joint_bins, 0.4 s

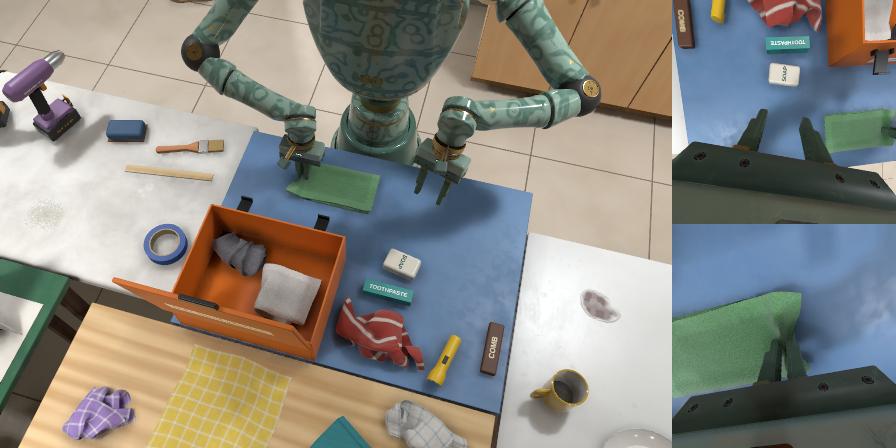R joints 54 36 -94 109 70 -89 109, 343 -138 19, 10 0 -100, -3 -100 0, 9. L joints 51 52 -59 124 82 -101 76, 437 204 199, 36 -12 -93, -31 -95 0, 46. Torso joints 409. Base. Camera 1173 196 1368, -46 -14 -88, -25 97 -2

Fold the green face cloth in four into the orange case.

130 128 129 132 132 123 132 12 128 128 128 128 128 128 128 106 128 128 128 128
